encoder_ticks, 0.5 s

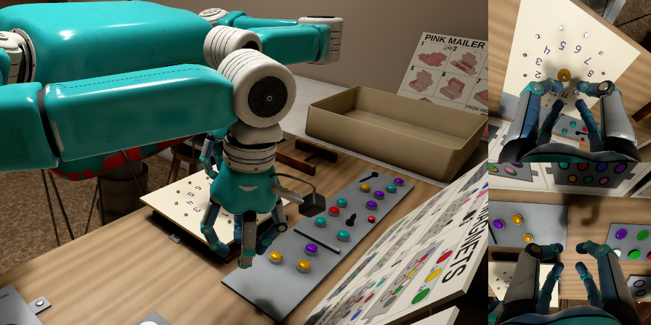R joints 86 50 -63 90 -88 97 14, 516 -194 97, -1 1 -100, -72 -69 0, 31, tips 0 -22 123, 22 0 123, 0 22 123, -22 0 123. L joints 100 21 -71 97 -85 92 -104, 369 -40 92, 0 1 -100, -93 36 0, 31, tips 0 22 123, 22 0 123, 0 -22 123, -22 0 123. Torso joints 310. Base. Camera 735 -515 419, -51 73 -46, 80 60 6
3026,2618,1328,3071,1048,3155,2204,31,0,-22,123,22,0,123,0,22,123,-22,0,123,3184,2282,1241,3149,1084,3093,862,31,0,22,123,22,0,123,0,-22,123,-22,0,123,310,0,0,2048

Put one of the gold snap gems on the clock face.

3028,2533,1304,3040,1018,3130,2250,31,0,-22,123,22,0,123,0,23,123,-23,0,124,3118,2457,1237,3179,1074,3089,919,33,0,23,124,23,0,123,0,-23,123,-23,0,123,310,0,0,2048
